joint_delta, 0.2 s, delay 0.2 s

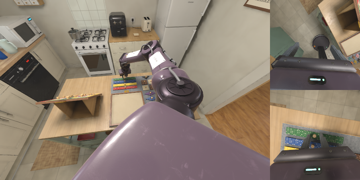R joints 81 57 -122 53 -38 5 -48, 563 -585 58, 28 -19 -94, -57 -82 0, 32. L joints 147 28 -137 91 -78 48 137, 510 223 452, 0 0 -100, 0 -100 0, 110. Torso joints 918. Base. Head -57 52. Camera 97 -65 721, 33 -51 -79, -84 -54 0

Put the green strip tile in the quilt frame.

R469480504472522503507476 L499500500499500500500500 B500500500
